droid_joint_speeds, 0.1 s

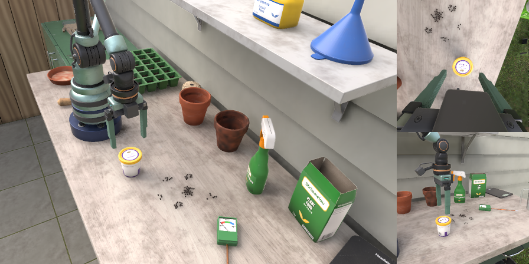R joints 54 -7 139 48 1, 160 -219 1017, 0 0 -100, -81 -58 0, 80. Camera 316 -890 1586, 4 78 -62, 100 0 7

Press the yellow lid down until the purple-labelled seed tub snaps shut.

done
